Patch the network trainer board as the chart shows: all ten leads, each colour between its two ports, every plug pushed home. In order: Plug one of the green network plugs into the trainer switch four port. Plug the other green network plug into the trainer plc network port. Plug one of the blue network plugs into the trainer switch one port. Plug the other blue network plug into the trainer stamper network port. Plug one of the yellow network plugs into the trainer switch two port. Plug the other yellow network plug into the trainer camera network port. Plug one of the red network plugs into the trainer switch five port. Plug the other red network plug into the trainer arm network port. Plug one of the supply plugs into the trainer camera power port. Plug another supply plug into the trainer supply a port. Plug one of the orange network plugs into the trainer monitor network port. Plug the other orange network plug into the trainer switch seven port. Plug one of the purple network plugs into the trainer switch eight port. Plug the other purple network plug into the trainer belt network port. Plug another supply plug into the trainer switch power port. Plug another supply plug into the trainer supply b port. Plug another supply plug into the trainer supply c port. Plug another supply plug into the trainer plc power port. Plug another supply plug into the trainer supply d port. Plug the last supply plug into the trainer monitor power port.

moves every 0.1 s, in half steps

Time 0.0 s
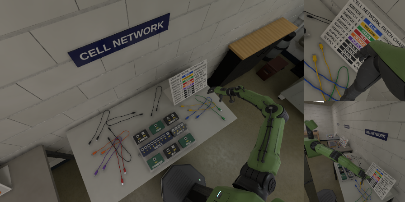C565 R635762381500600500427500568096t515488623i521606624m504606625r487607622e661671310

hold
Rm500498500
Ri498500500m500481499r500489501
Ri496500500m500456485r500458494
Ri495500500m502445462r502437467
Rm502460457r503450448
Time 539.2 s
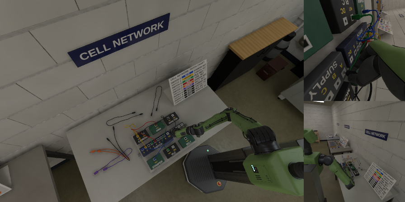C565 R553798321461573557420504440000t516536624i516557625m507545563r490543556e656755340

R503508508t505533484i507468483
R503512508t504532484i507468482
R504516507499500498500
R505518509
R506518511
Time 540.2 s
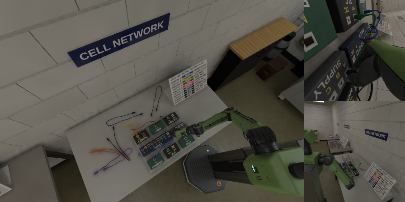C565 R553800321460573555421503438000t515538623i516558625m506545563r490543556e656755340

hold
R501508504
R498500501
R498498501
R500498500
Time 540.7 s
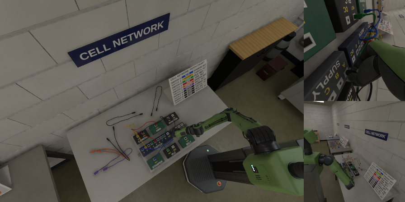C565 R552800321461573556421504439000t516537623i516558625m506545563r490543556e656756339

R501502502
R501504504
Rt503527487i506469484m501500499
R501502502t503522491i505475489m500500499
R500500500t501508497i502491497m499500500
Rt500499500i500501500m499500501
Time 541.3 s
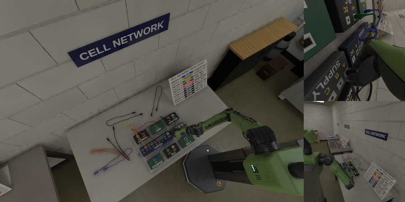C565 R552800321461573556421504439000t516536624i516558626m506545563r490543556e656756339

Rt500498500i500502500
Rt500497500i499503500
Rt500497500i499503500
hold
R500500500t500498500m500499501r500499501
Rm500501503r500499505
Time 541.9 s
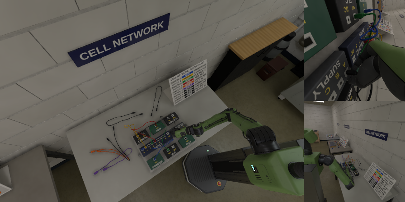C565 R553800321461573556421504439007t516532624i515563626m506545564r490543556e656756339

Rt499498501m501500505r500499505
Rr500499505
Rm500498507r500499505
Rm500498504r500499504
R499496498m500499504r500499503
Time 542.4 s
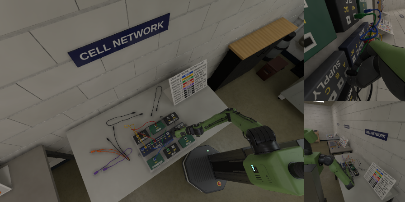C565 R553800321461573556421504439008t515530625i515563626m506543572r490541565e656756339

R504486492m500500502
R508472487498502501500
R511456488
R508440491495504504500
R506424494492506509500
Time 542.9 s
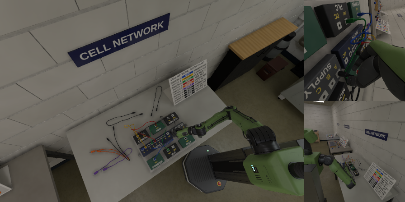C565 R554791319461573556419502441008t515530625i515563626m506543574r490540566e655752344

R504414494489508510500t500497500i500503500
R499418498485512511500t500494500i500505500
R491430505480518511500
R480452517478524509500
R471470527478528509500
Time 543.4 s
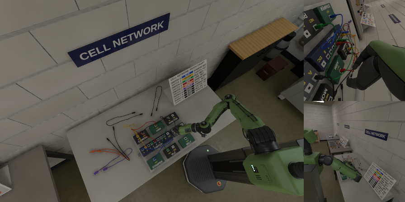C565 R553771320461578549413485454016t515525625i515568626m506543574r490540566e647734358

R466478532478530509500
R469480533478530509500
R472480535478530511500
R472480537478528511500
R473478534479528513500
